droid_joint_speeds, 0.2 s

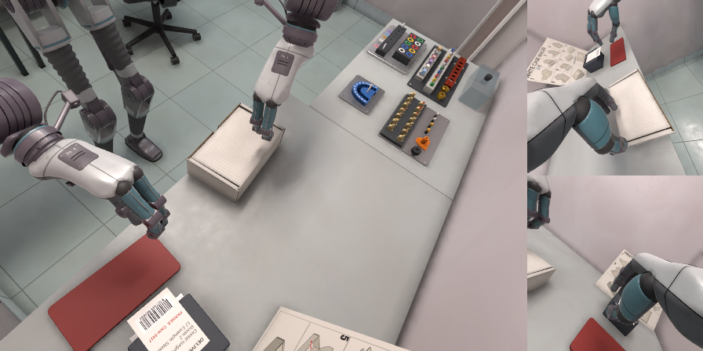R joints 23 52 -8 115 27 -40 23, 722 -382 995, 54 1 -84, 83 18 53, 33, tips 21 31 153, 30 83 155, 6 84 154. L joints 82 26 -66 90 71 -73 -21, 738 -33 987, 7 17 -98, -25 96 15, 67, tips 22 -15 153, 30 -101 155, 6 -103 154. Torso joints 517. Base. Camera 926 -480 1498, -18 50 -85, 80 58 18

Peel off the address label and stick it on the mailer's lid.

[-0.20, -0.51, 0.49, -0.11, -0.69, 0.06, 0.32, 0.73, 0.000, -0.009, 0.007, 0.002, 0.012, 0.002, 0.000, 0.000, 0.000, -0.11, 0.17, 0.07, 0.25, -0.03, 0.19, -0.11, 0.51, 0.000, -0.013, 0.000, 0.000, 0.016, 0.000, 0.000, 0.016, 0.000, -0.001, 0.000, 0.000, 0.00]
